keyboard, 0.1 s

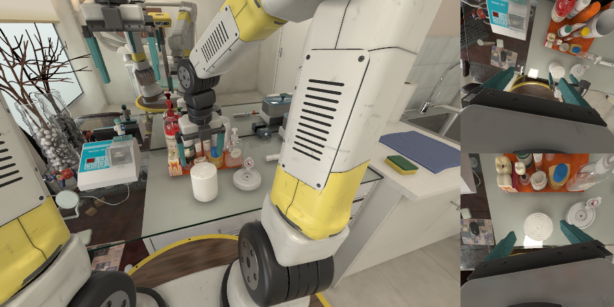R -91 352 495, -7 99 15, 90 0 44, 110. L -250 110 510, 0 100 0, 96 0 28, 110. Camera 520, 0 57 82, 100 0 0

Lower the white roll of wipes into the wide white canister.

-
